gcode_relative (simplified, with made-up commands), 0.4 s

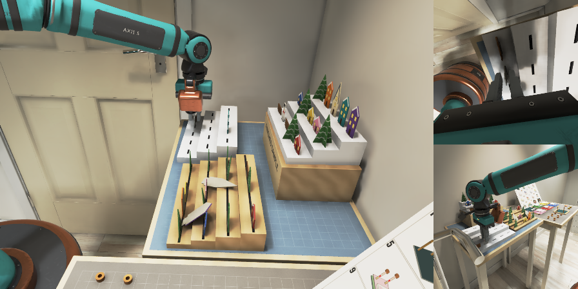R 503 544 55, 0 0 -100, 96 26 0, 16. Camera 837 -243 475, -26 81 -53, 95 32 2

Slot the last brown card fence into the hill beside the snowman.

G91 G1 X0.3 Y-0.3 Z24.2
